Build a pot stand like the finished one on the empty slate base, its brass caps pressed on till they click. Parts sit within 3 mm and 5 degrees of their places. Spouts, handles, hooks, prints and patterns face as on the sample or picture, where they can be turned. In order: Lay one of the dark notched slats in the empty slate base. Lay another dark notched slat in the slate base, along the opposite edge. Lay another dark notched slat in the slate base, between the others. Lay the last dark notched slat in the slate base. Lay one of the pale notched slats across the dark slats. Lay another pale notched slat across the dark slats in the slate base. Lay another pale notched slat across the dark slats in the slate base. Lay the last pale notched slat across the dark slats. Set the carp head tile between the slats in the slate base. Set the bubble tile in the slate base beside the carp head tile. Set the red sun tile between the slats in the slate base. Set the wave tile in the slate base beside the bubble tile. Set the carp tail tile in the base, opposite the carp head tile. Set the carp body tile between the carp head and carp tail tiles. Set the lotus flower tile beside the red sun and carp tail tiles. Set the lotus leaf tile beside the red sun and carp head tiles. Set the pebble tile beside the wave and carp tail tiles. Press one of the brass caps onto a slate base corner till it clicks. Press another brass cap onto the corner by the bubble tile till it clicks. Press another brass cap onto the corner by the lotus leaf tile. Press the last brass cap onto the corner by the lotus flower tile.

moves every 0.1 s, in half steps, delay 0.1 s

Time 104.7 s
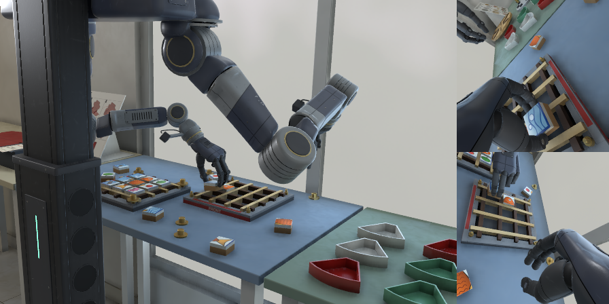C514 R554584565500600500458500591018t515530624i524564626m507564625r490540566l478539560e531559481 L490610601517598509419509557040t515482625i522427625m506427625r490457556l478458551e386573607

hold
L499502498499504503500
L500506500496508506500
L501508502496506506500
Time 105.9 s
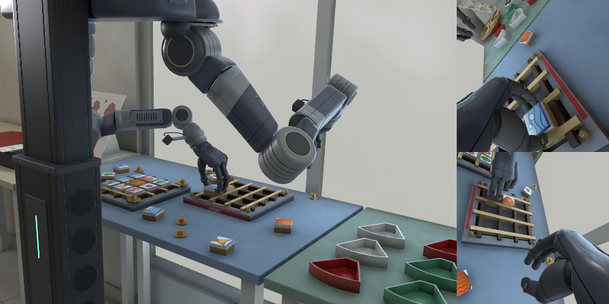C514 R554584565500600500458500591018t515530624i524564626m507564625r490540566l478539560e531559481 L490614601512598513421501561041t515482625i524426626m506426625r490457556l478458551e389571609

L498506494509500501500
L497504497
L497504499502500499500
hold
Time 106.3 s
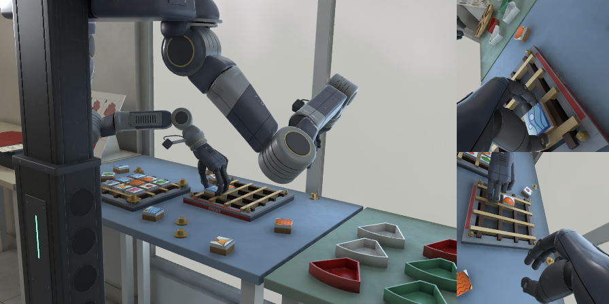C514 R554584565500600500458500591018t515530624i524564626m507564625r490540566l478539560e531559481 L490615601511597520421497561040t515482625i524426625m506427625r490457556l478458551e389572608

hold
Lt500495500i500502500m500502500
L497500499t500499500i500501500m500501500
L497490499t500501500i500498500m500498500
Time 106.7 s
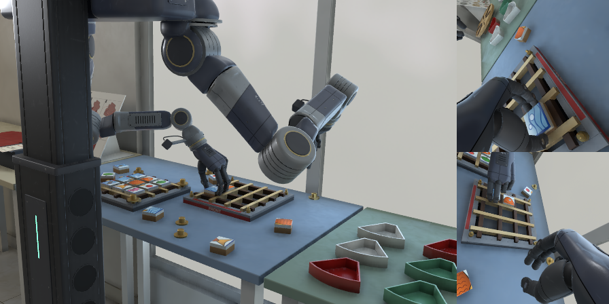C514 R554584565500600500458500591018t515530624i524564626m507564625r490540566l478539560e531559481 L490615600512597520421497561042t515483625i523426625m506426626r490457556l478458551e389572608

L498478501498498501500t500502500i500497500m500497500
L498466505493492503500t500503500i500496500m500496500
L498464512488484503500m500496500
L499472524486466501500i500498500r500501502l500501501
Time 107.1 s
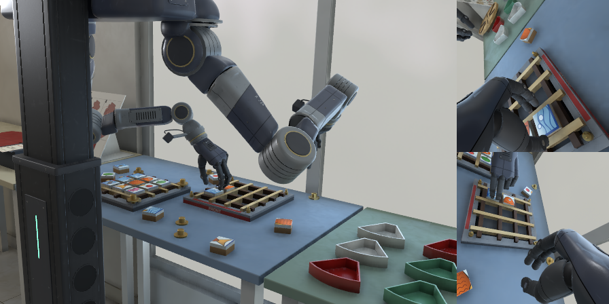C514 R554584565500600500458500591018t515530624i524564626m507564625r490540566l478539560e531559481 L490610601509598517418498558048t515485625i524423626m506423626r490457556l478458551e390571610

L498482539485446500500t500500499r500502506l501502505e491512482
L499492548485432500500r500502504l500502504
L500496554485426500500t500499500r500502506l500500504
L500498554486424501500r500501505l500501504
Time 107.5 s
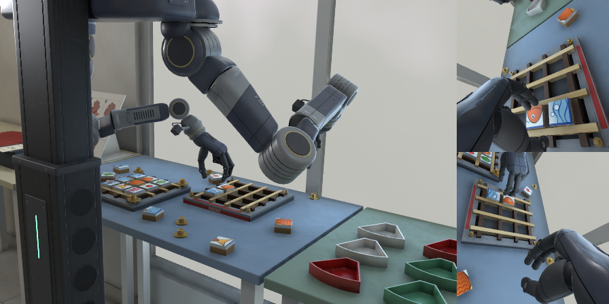C514 R554584565500600500458500591018t515530624i524564626m507564625r490540566l478539560e531559481 L490607610504600508402502518050t515486624i524421626m506421626r490459560l478460555e388573606

L497498553488424503500l501501504
L499500552492422501500
L499498552496422500500r500500501
L497498553500422500500e529500502
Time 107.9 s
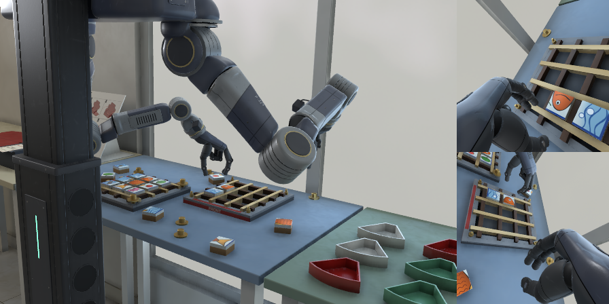C514 R554584565500600500458500591018t515530624i524564626m507564625r490540566l478539560e531559481 L491607622501600500409501459049t515485625i524421626m506421626r490460565l479461559e391577599

L497500553501422502500
L499500552500424500500
L499498552502424499500
L499498552502422499500
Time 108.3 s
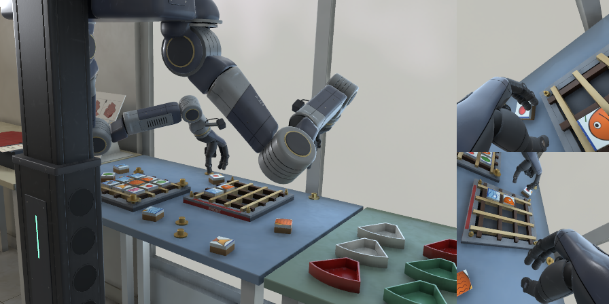C514 R554584565500600500458500591018t515530624i524564626m507564625r490540566l478539560e531559481 L490607634500600500447500415049t515485625i524421626m506421626r490460566l479461559e399577600

L499498552500422500500e562472532
L498500550500422500500e566466532
L498500550502424499500
L497504546501432497500
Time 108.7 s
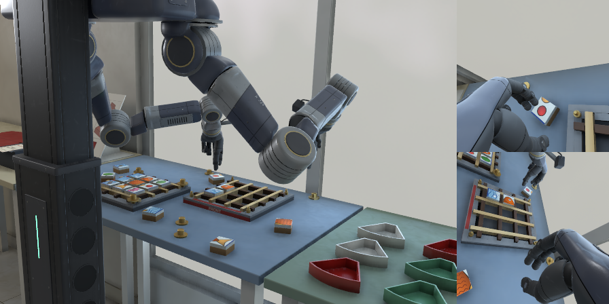C514 R554584565500600500458500591018t515530624i524564626m507564625r490540566l478539560e531559481 L491607646500600500505500400049t515485625i524421626m506421626r490460566l479461559e413571606

L498508537499442498500
L497514525500462500500
L496516512500480500500
L498512505
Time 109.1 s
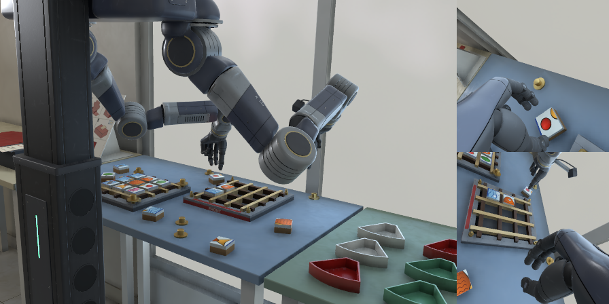C514 R554584565500600500458500591018t515530624i524564626m507564625r490540566l478539560e531559481 L491610653500600500542500409049t515485625i524421626m506421626r490460566l479461559e425565608

hold
hold
hold
L495506498
L493514498
